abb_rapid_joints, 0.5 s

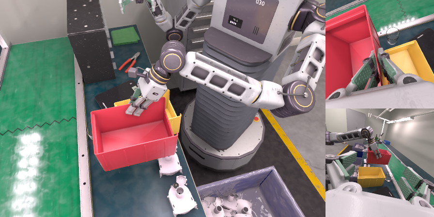R joints 3 25 42 140 -86 83 -18, 436 -315 403, 69 71 -14, 71 -70 -6, 112. L joints 72 17 -59 83 -128 81 25, 723 -31 258, 51 -28 -82, -50 -86 -2, 3. Torso joints 285. Camera 1002 381 860, -45 -44 -77, -70 72 -1
T_ROB_R: MoveAbsJ [2.8,24.6,42.3,139.9,-86.0,83.2,-18.0], vmax, fine, tool0;
T_ROB_R: g_MoveTo 111.9;
T_ROB_L: MoveAbsJ [71.9,16.9,-58.6,83.2,-128.1,80.6,24.6], vmax, fine, tool0;
T_ROB_L: g_MoveTo 3.0;
Set_torso [285.2];

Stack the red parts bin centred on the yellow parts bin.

T_ROB_R: MoveAbsJ [2.7,24.5,42.3,140.0,-86.1,83.2,-18.1], vmax, fine, tool0;
T_ROB_L: MoveAbsJ [69.4,13.4,-62.6,96.6,-134.2,87.3,38.3], vmax, fine, tool0;
T_ROB_L: g_MoveTo 0.0;
Set_torso [286.3];
